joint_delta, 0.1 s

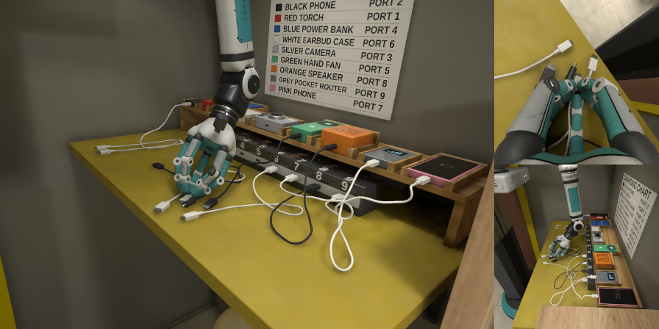R joints 12 78 93 -25 48 -78, 353 -141 21, -61 -20 -77, -7 98 -20, 14, tips 0 -15 147, 14 -4 146, 9 12 147, -8 12 146, -13 -5 146. Torso joints 964. Base. Camera 27 -681 300, 62 71 -34, 77 -64 5

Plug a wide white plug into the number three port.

R499500499501501499505t500499500i502499500m501502500r498502501l496499501 B500500500
